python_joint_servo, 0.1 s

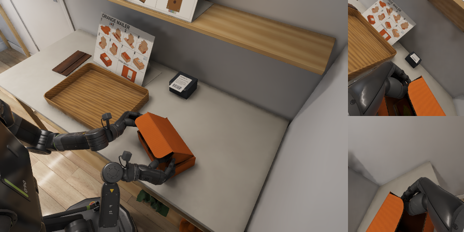R joints 22 17 -55 114 -41 -88 154, 492 -81 137, 89 35 -30, 31 -94 -15, 0, tips 15 37 124, 21 52 126, 5 52 124, -13 53 120, -27 49 109. L joints 7 13 -35 119 -44 -74 142, 489 141 138, 90 -32 -31, -29 -95 14, 0, tips 15 -39 124, 21 -53 126, 3 -54 125, -12 -56 121, -27 -50 109. Torso joints 307. Base. Camera 308 -417 894, 31 54 -78, 87 -49 1
right.servo_j([0.379, 0.293, -0.953, 1.984, -0.709, -1.527, 2.691])
right.gripper.move(0.000)
right.move_thumb(0.015, 0.037, 0.124)
right.move_index(0.021, 0.052, 0.126)
right.move_middle(0.005, 0.052, 0.124)
right.move_ring(-0.013, 0.053, 0.120)
right.move_little(-0.027, 0.049, 0.109)
left.servo_j([0.129, 0.234, -0.617, 2.075, -0.763, -1.298, 2.471])
left.gripper.move(0.000)
left.move_thumb(0.015, -0.039, 0.124)
left.move_index(0.021, -0.053, 0.126)
left.move_middle(0.003, -0.054, 0.125)
left.move_ring(-0.012, -0.056, 0.121)
left.move_little(-0.027, -0.050, 0.109)
torso.move(0.307)
base.move(0.000, 0.000, 0.000)

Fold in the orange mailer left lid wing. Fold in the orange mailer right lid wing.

right.servo_j([0.352, 0.315, -0.987, 1.962, -0.770, -1.500, 2.712])
right.move_thumb(0.017, 0.049, 0.120)
right.move_index(0.020, 0.043, 0.122)
right.move_middle(0.005, 0.049, 0.123)
left.servo_j([0.089, 0.259, -0.636, 2.056, -0.818, -1.252, 2.504])
left.move_thumb(0.017, -0.051, 0.119)
left.move_index(0.020, -0.044, 0.122)
left.move_middle(0.004, -0.050, 0.123)
left.move_little(-0.027, -0.051, 0.109)
